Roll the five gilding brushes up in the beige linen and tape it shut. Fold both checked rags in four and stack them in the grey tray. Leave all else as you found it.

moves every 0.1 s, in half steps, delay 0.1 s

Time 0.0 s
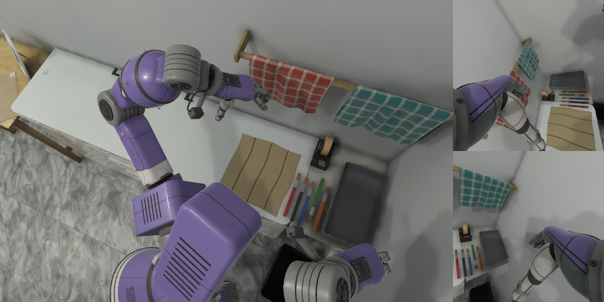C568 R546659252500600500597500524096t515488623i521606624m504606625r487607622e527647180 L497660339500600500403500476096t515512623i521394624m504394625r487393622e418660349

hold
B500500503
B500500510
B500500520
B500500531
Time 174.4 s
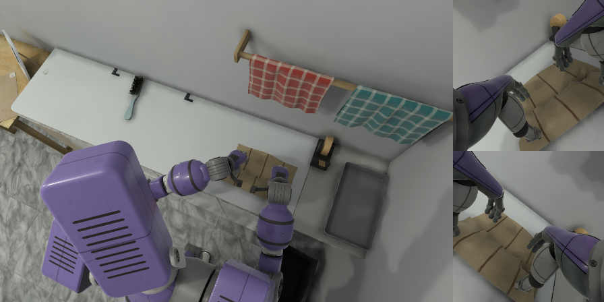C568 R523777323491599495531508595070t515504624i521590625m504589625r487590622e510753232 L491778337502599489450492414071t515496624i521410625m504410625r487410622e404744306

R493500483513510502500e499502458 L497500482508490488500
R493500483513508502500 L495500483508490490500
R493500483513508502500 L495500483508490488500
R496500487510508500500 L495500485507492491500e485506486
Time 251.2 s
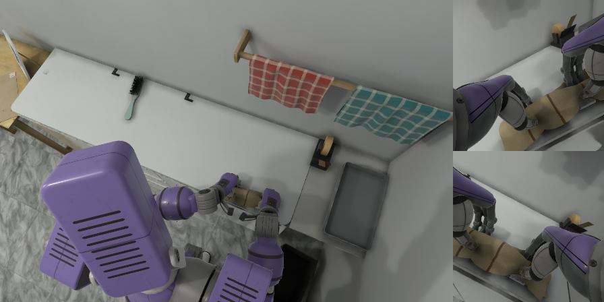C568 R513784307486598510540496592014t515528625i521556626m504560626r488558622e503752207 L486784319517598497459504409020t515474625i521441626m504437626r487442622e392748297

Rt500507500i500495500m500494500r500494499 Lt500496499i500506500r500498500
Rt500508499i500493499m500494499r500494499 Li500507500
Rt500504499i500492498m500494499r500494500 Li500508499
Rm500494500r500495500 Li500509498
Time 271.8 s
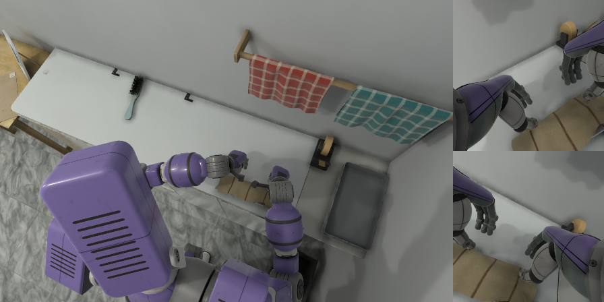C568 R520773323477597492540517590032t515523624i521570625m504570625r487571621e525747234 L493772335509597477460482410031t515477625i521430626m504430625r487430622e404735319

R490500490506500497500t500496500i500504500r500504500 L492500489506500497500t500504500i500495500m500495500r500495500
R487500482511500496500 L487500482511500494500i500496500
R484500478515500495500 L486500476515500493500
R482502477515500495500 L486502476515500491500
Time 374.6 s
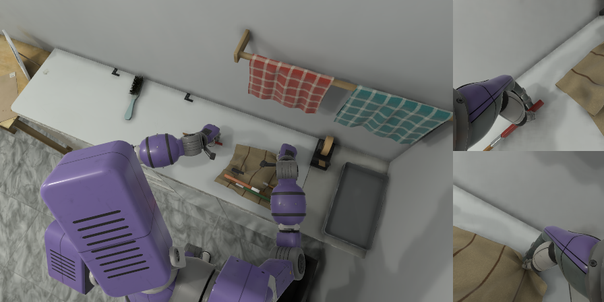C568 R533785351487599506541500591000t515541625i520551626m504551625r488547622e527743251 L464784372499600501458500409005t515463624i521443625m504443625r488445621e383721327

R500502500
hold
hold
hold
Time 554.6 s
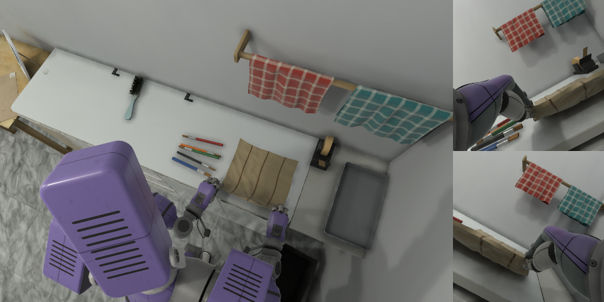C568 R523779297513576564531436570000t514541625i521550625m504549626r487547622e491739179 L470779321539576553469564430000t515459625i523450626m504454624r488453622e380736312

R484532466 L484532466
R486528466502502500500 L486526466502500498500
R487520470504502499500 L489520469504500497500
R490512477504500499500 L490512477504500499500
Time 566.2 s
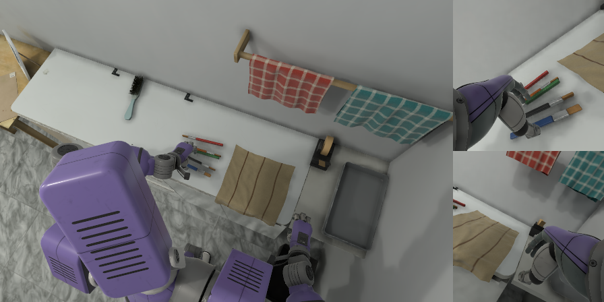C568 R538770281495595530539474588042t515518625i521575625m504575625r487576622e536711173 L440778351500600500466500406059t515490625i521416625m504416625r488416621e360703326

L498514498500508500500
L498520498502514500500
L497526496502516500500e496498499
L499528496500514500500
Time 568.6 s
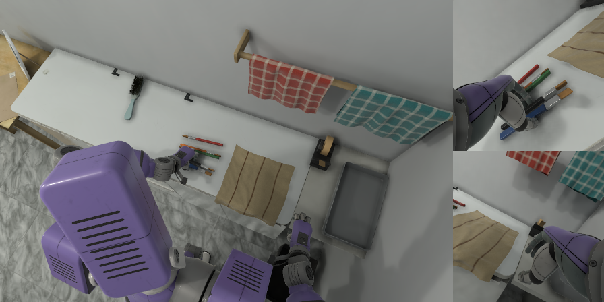C568 R538770281495595530539474588042t515518625i521575625m504575625r487576622e535711173 L439787350500600500453500412028t515475625i521432625m504433625r488433622e360706325

Lt500495500m500505500r500505500
Lt500499500i500505500m500501500r500505500
Lt500496499i500501500r500504500
Lt500491497i500503499m500501499r500501500
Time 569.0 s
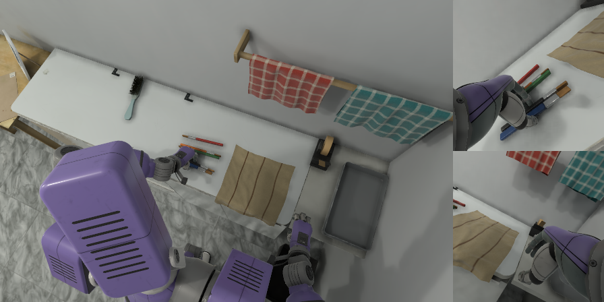C568 R538770281495595530539474588042t515518625i521575625m504575625r487576622e535711173 L439787350500600500453500412022t515473625i521437626m504437626r488439622e360705325

Lt501486496i499505498m500503499r500501499
Lr500502499
Lt500488497i499507498m500504499
Lr500502499
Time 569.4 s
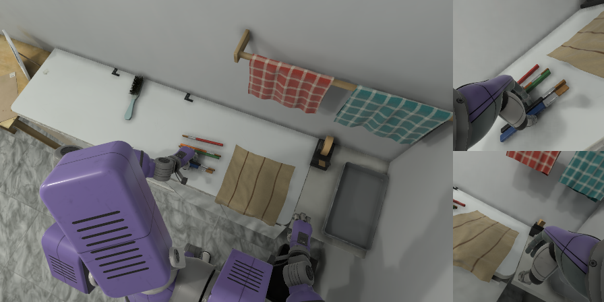C568 R538770281495595530539474588042t515518625i521575625m504575625r487576622e535711173 L439787350500600500453500412020t516471624i521436625m504437625r487439622e360705325

hold
Li500507498
Lr500501500
Lt499488497
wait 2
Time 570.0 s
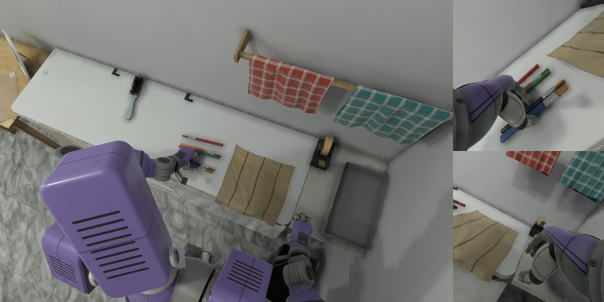C568 R538770281495595530539474588042t515518625i521575625m504575625r487576622e535711173 L439787350500600500453500412020t516471624i521436625m504437625r487439622e360706325

hold
hold
Lr501502499
hold
hold
Li500507498r500501500
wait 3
Lr500502499
hold
hold
Lt499488497r500501500
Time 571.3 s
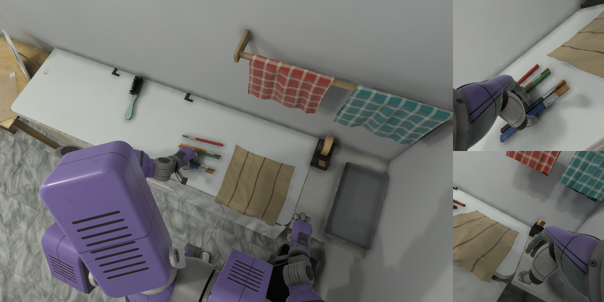C568 R538770281495595530539474588042t515518625i521575625m504575625r487576622e535711173 L439788350500600500453500412020t515471624i521436625m504437625r487439621e360706325

hold
hold
Lr500502499
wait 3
Lr501501500
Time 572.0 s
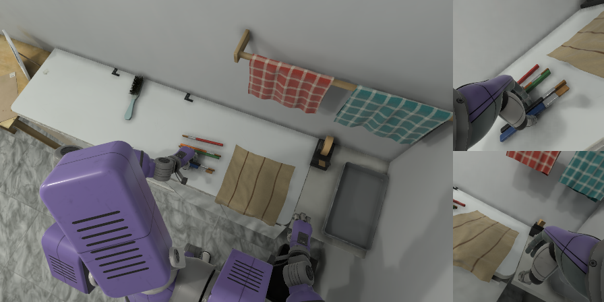C568 R538770281495595530539474588042t515518625i521575625m504575625r487576622e535711173 L439788350500600500453500412020t515471624i521436625m504437625r488438622e360706325

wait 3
Lr500502499
hold
hold
Lr500501500
hold
hold
Lr500502499
hold
hold
Lr500501500
Lm500504498
hold
Lr500502499
hold
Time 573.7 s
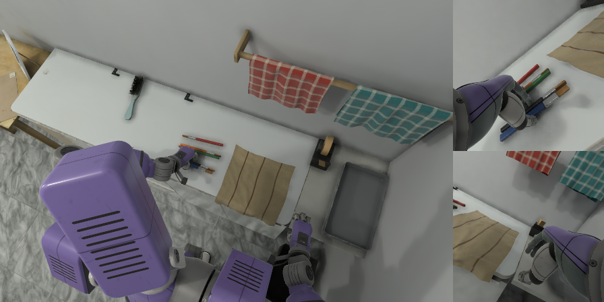C568 R538770281495595530539474588042t515518625i521575625m504575625r487576622e535711173 L439788350500600500453500412020t515471624i521436625m503437625r487438622e360706325

hold
Lr500501500
hold
hold
hold
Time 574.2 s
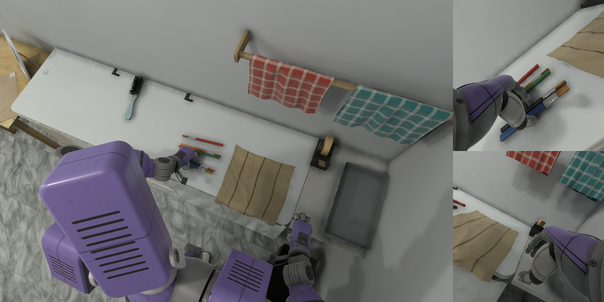C568 R538770281495595530539474588042t515518625i521575625m504575625r487576622e535711173 L439788350500600500453500412020t515471624i521436625m503437625r487438622e360706325

L500496500r500502499
L500492500
L502486500
L504482499r500501500
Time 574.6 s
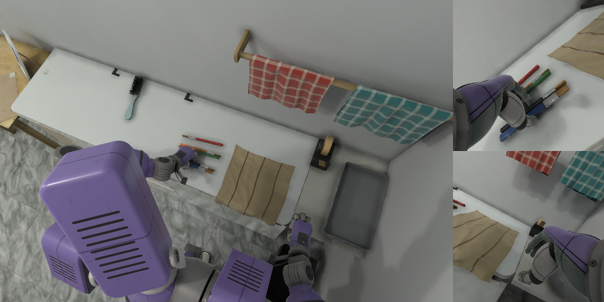C568 R538770281495595530539474588042t515518625i521575625m504575625r487576622e535711173 L439786350500600500453500412020t515471624i521436625m503437625r487439621e359705325

L510478496
L513478494
L509484494
Lr501502499
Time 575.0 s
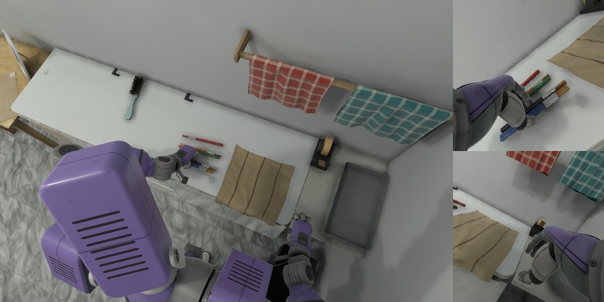C568 R538770281495595530539474588042t515518625i521575625m504575625r487576622e535711173 L441782349500600500453500412020t515471624i521436625m503437625r487438622e360704325

L500500500
hold
Lr500501500
hold
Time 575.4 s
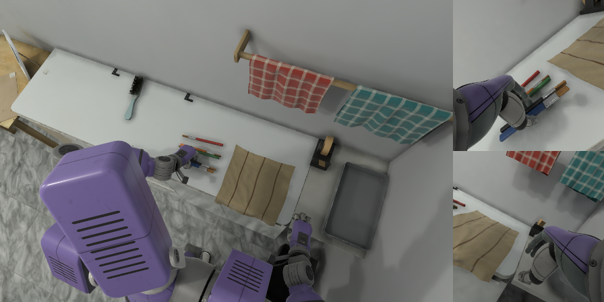C568 R538770281495595530539474588042t515518625i521575625m504575625r487576622e535711173 L441782349500600500453500412020t515471624i521436625m503437625r488439621e360704326

hold
hold
Lt500489497r500502499
hold
hold
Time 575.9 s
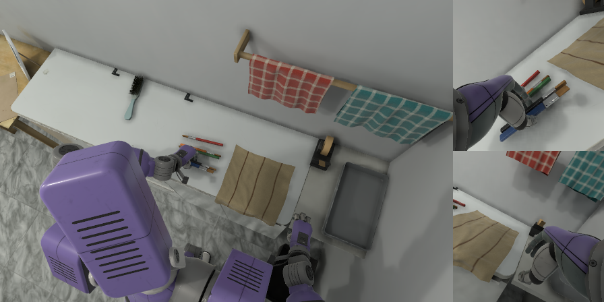C568 R538770281495595530539474588042t515518625i521575625m504575625r487576622e535711173 L441782349500600500453500412020t515471624i521436625m503437625r487439621e360704326

Lt500488497r500501500
Lm501503499
hold
hold
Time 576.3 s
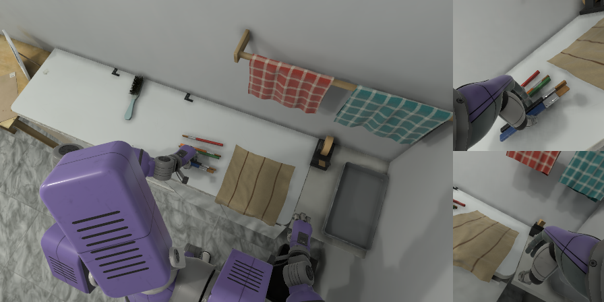C568 R538770281495595530539474588042t515518625i521575625m504575625r487576622e535711173 L441782349500600500453500412020t515471624i521436625m504437625r487438622e360704326

Lr500502499
hold
hold
Lr500501500
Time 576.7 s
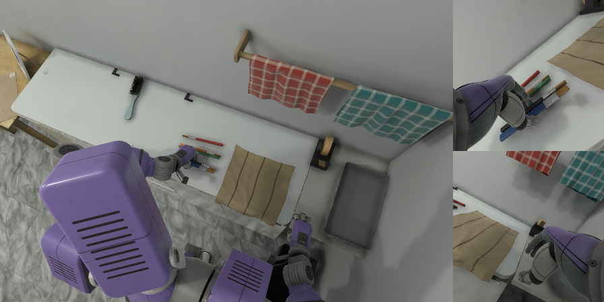C568 R538770281495595530539474588042t515518625i521575625m504575625r487576622e535711173 L441782349500600500453500412020t515471624i521436625m504437625r487439621e360704326

hold
hold
Lr500502499
hold
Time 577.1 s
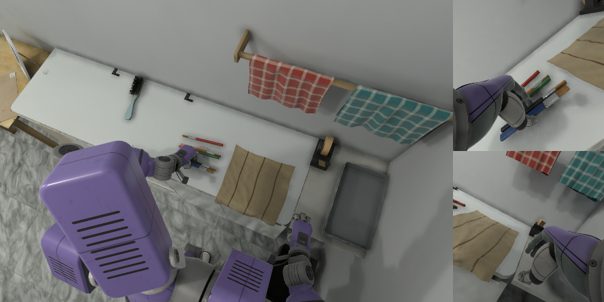C568 R538770281495595530539474588042t515518625i521575625m504575625r487576622e535711173 L441782349500600500453500412020t515471624i521436625m504437625r487438622e360704326

hold
hold
hold
hold
hold
hold
Li500507498
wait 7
Lt501488497
hold
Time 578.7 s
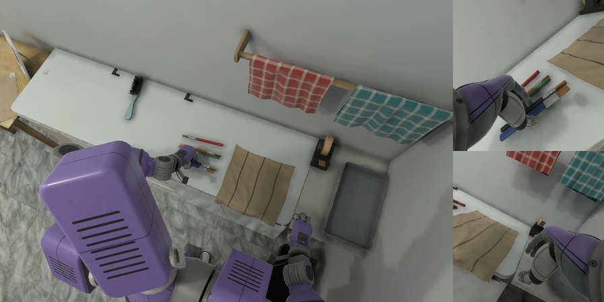C568 R538770281495595530539474588042t515518625i521575625m504575625r487576622e535711173 L441782349500600500453500412020t515471624i521436625m504437625r487439621e360704326

hold
Lr501501500
hold
hold
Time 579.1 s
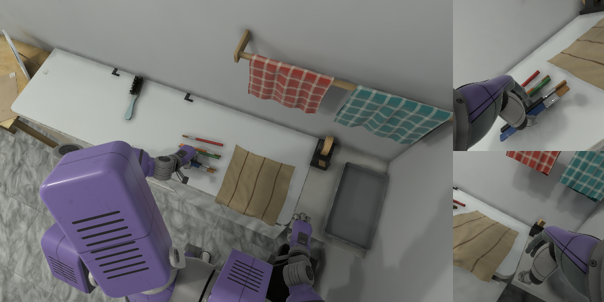C568 R538770281495595530539474588042t515518625i521575625m504575625r487576622e535711173 L441782349500600500453500412020t515471624i521436625m504437625r487438621e360704326

hold
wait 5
L511496494
L522492486t500489497
L534492476
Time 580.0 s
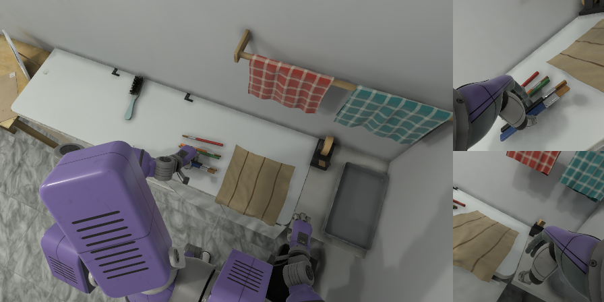C568 R537770281495595530539474588042t515518625i521575625m504575625r487576622e535711173 L444781348500600500453500412020t515471624i521436625m504437625r488438622e361705326

L546492470500500498500e535514516
L549494469
L549496469500502500500
L549498469
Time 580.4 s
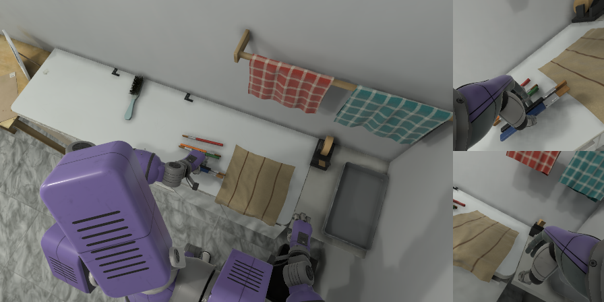C568 R538770281495595530539474588042t515518625i521575625m504575625r487576622e535711173 L453780342501600500453500412020t515471624i521436625m504437625r488438622e368708329

L549500469
L551500469e555522511
L552500471
L552500471
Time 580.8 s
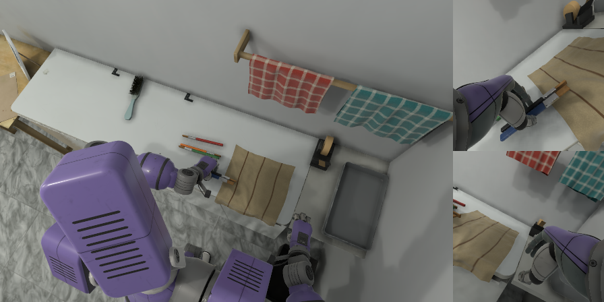C568 R538770281495595530539474588042t515518625i521575625m504575625r487576622e536711173 L466779334500600500453500412020t515471624i521436625m504437625r488438622e382714331

L549500469
L551500469
L552500471e559516500
L550500471e559512498
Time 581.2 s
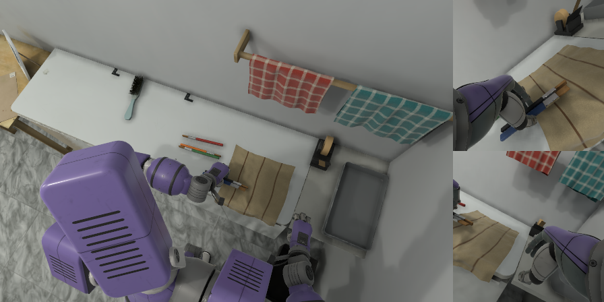C568 R537770281495595530539474588042t515518625i521575625m504575625r487576622e536711173 L475780328500600500453500412020t515471624i521436625m504437625r488438622e391719331

L550500471r500502499e558514494
L551500469
L552500471
L552502471r500501500
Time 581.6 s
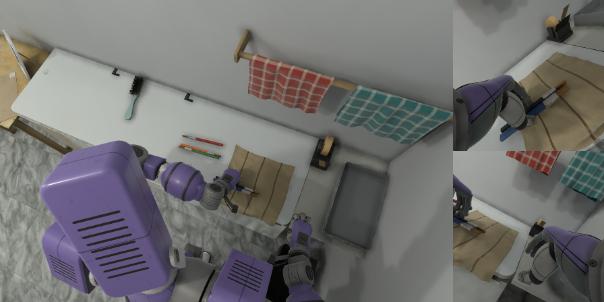C568 R538770281495595530539474588042t515518625i521575625m504575625r487576622e536711173 L488780321500600500453500412020t515471624i521436625m504437625r488439621e407723329

L552506471
L549514475e552510483
L543522478e546508482
L528526485
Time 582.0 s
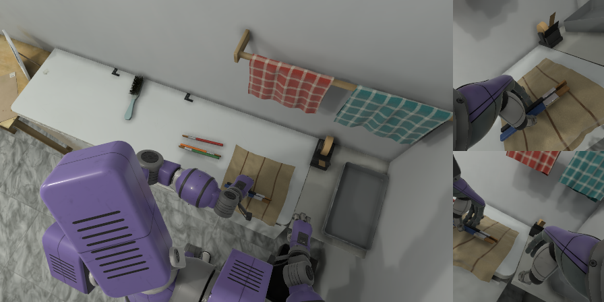C568 R538770281495595530539474588042t515518625i521575625m504575625r487576622e536711173 L498782316500600500453500412020t515471624i521436625m504437625r488438622e416725326

L513526492r500502499
L502516498
hold
Lr500501500
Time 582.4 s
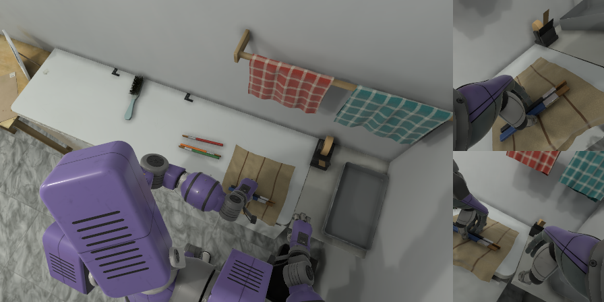C568 R537770281495595530539474588042t515518625i521575625m504575625r487576622e535711173 L500786315500600500453500412020t515471624i521436625m504437625r488439621e419727323

L500500500
hold
hold
Lr500502499
hold
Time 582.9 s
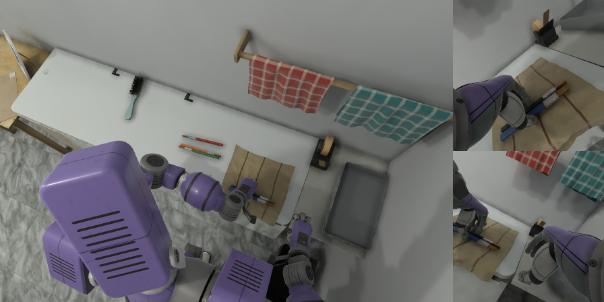C568 R538770281495595530539474588042t515518625i521575625m504575625r487576622e535711173 L500786315500600500453500412020t515471624i521436625m504437625r487438621e419727323

hold
Lr500501500
Li500507498
hold
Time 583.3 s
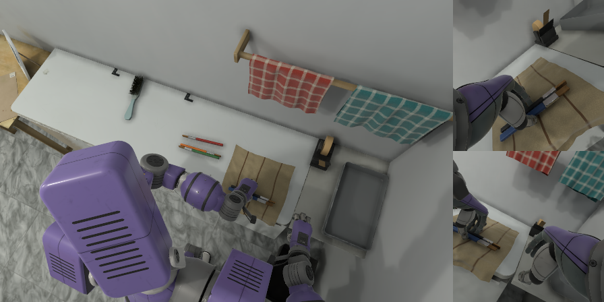C568 R538770281495595530539474588042t515518625i521575625m504575625r487576622e535711173 L500786315500600500453500412020t515471624i521436625m504437625r487438621e419727323

hold
Lr500502499
hold
Lm499503499
hold
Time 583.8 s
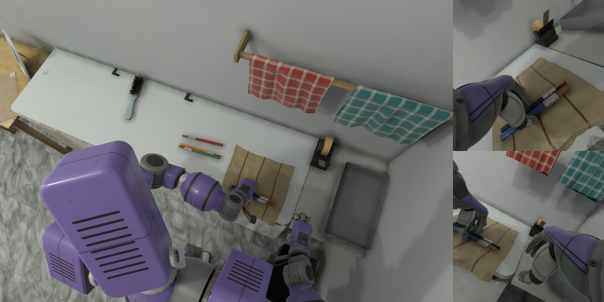C568 R538770281495595530539474588042t515518625i521575625m504575625r487576622e535711173 L500786315500600500453500412020t515471624i521436625m504437625r487439621e419727323

Lm500503499
hold
hold
Lr501501500
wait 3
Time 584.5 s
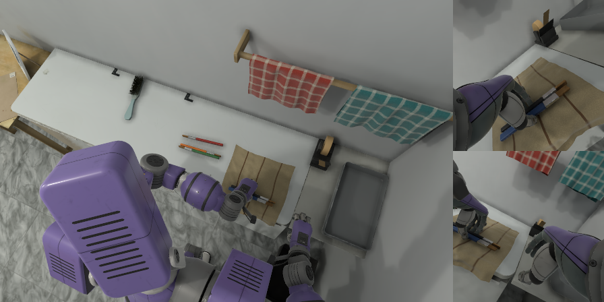C568 R538770281495595530539474588042t515518625i521575625m504575625r487576622e535711173 L500786315500600500453500412020t515471624i521436625m504437625r488438621e419727323

Lr500502499
hold
hold
Lr500501500
hold
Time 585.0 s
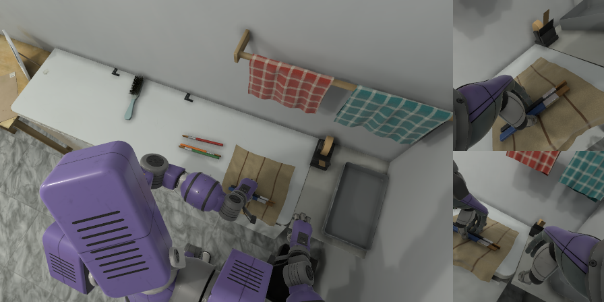C568 R538770281495595530539474588042t515518625i521575625m504575625r487576622e535711173 L500786315500600500453500412020t515471624i521436625m504437625r488439621e419727323

hold
hold
Lt500494499i500504499m500502500
Lt500499500i500501500m500501500r500501500
Lt500501500i500499500m500499500r500499500
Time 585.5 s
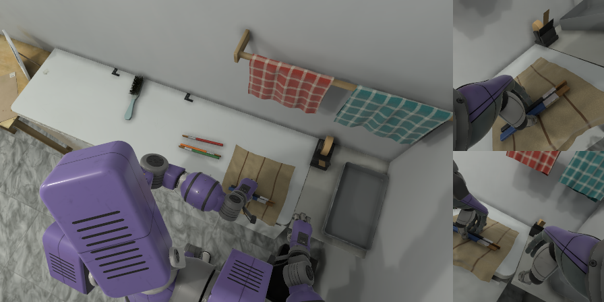C568 R538770281495595530539474588042t515518625i521575625m504575625r487576622e535711173 L500786315500600500453500412020t515472624i521436625m504437625r488438622e419727323

Lt500501500i500498500m500498500r500498500
Lt500502500i500497500m500497500r500497500
Lt500503500i500497500m500497500r500496500
Li500497500m500495500r500494500
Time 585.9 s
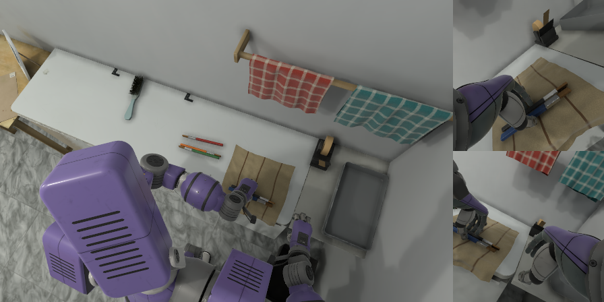C568 R538770281495595530539474588042t515518625i521575625m504575625r487576622e535711173 L500786315500600500453500412025t515474625i522434625m504435626r488436622e419727323

Lr500495500
hold
hold
hold
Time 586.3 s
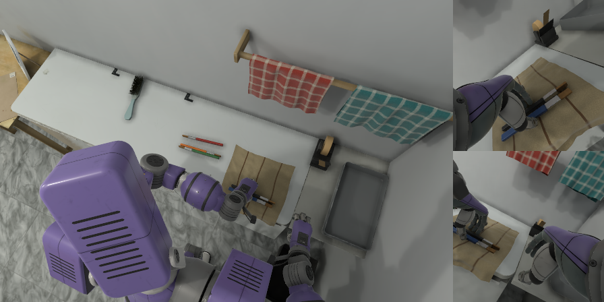C568 R538770281495595530539474588042t515518625i521575625m504575625r487576622e535711173 L500786315500600500453500412030t515476625i521431625m504430626r488430622e419727323

hold
Li499499500
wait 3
L500486500
L498472502
L486464515500498500500
L475466529
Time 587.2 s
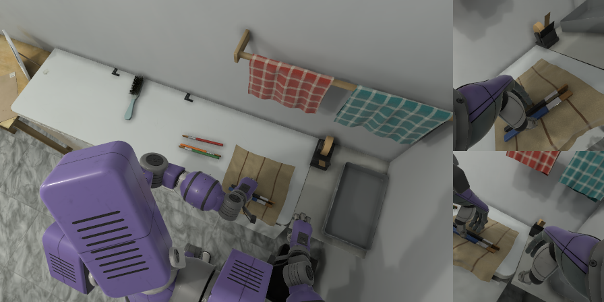C568 R538770281495595530539474588042t515518625i521575625m504575625r487576622e535711173 L500783315500600500453500412031t515476625i521430625m504430626r488430622e419726324

L466472540500498500500e462476527
L461482545500498500500e458476528
L460488548e453480522
L460494550500498500500e452482516
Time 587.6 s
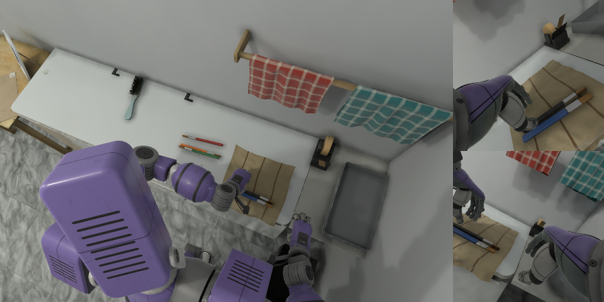C568 R538770281495595530539474588042t515518625i521575625m504575625r487576622e536711173 L492777324500600500454500411031t515476625i521430625m504430626r488430622e409721330

L458498552500496500500
L460500550500496500500
L462500549500496500500
L462500551
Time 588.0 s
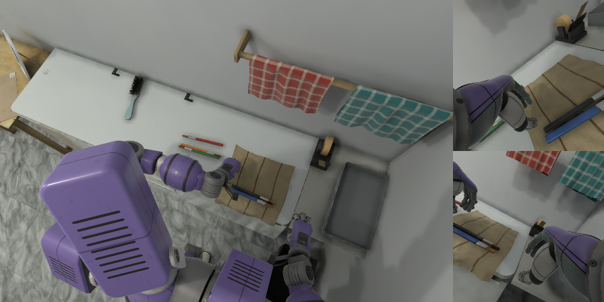C568 R537770281495595530539474588042t515518625i521575625m504575625r487576622e536711173 L483776335501600500456500410031t515476625i521430625m504430626r488430622e398717333

L463500553500498502500
L462500551500496500500e463476508
L461500554500496500500
L460500552
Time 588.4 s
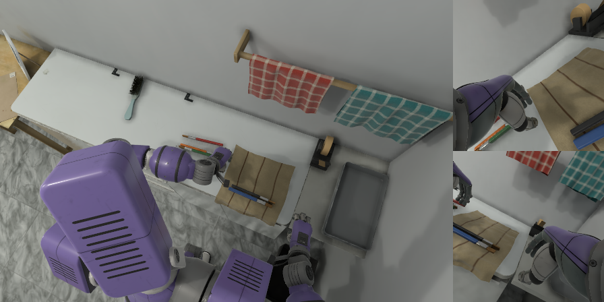C568 R538770281495595530539474588042t515518625i521575625m504575625r487576622e536711173 L476776345500600500458500409031t515476625i521430625m504430626r488430622e391714334

L462500551500498500500
L463500553500496500500
L464500551
L462500549500498500500
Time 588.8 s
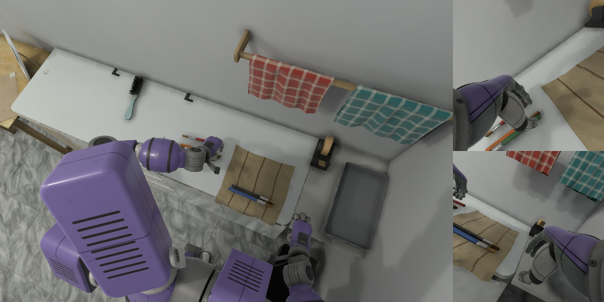C568 R537770281495595530539474588042t515518625i521575625m504575625r487576622e536711173 L467776357500600500460500408031t515476625i521430625m504430626r488430622e383710334

L460500552500496500500e472480501
L462500551500494500500e478480500
L462506549e477486498
L461516545
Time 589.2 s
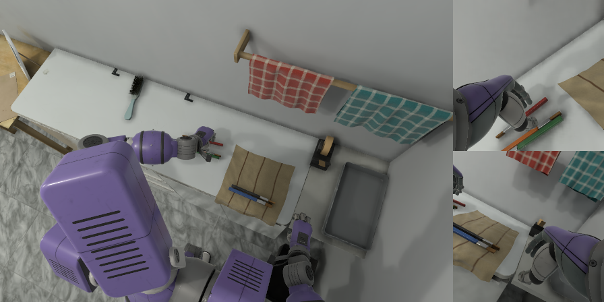C568 R538770281495595530539474588042t515518625i521575625m504575625r487576622e535711173 L458776369500600500463500407031t515476625i521430625m504430626r488430622e376706334

L467534534
L476544526
L486544513
L496532503
